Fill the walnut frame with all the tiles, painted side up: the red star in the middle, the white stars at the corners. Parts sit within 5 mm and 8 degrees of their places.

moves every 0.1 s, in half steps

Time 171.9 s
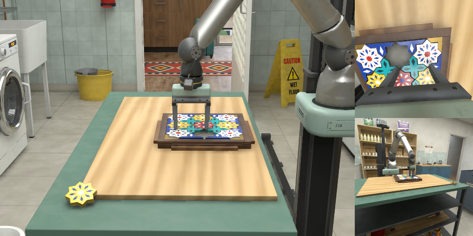C518 R512624598500600500400500503081e572501619

R498462498498506500500
R493458489496518501500
R488466482495530503483
R482476473493536505500
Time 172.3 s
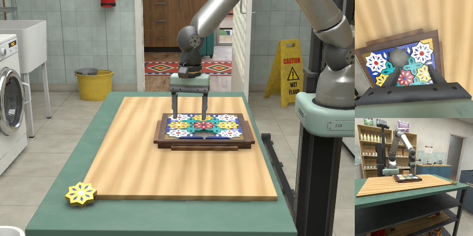C518 R510615595498600497402499519064e577498619

R478488467491538505500
R476496466492538503500
R477498464492536503500
R477500464492536503500
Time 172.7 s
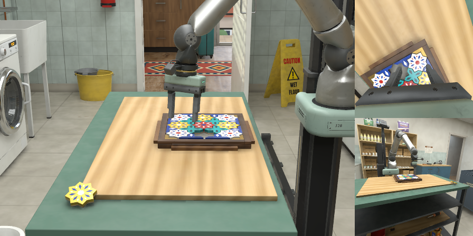C518 R506614588494600492410498543064e576499616

R477500464492536503500
R476500466490536501500
R476500466490536501500
R476500466490536503500
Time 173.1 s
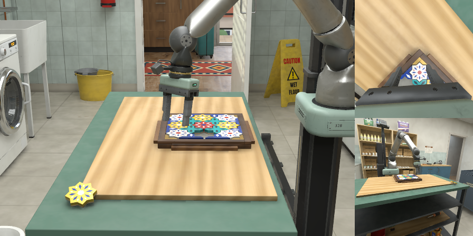C518 R500614579490599487428502569064e574502612

R477500464488536502500
R478500467488536500500
R476500466488536498500
R477500464488536498500
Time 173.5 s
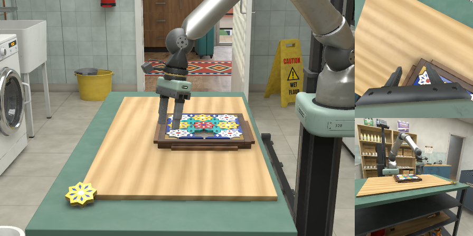C518 R495614571485597481451509586064e573504608

R477502464488534498500
R478500467488534498500
R476498466486536498500
R477500464486536498500
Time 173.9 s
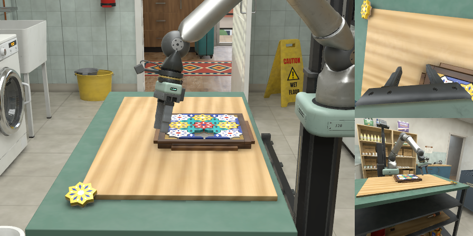C518 R489614564481595476476519595064e571507604

R476500466486534498500
R479500465486534496500
R476500466484534496500
R476500466484534496500
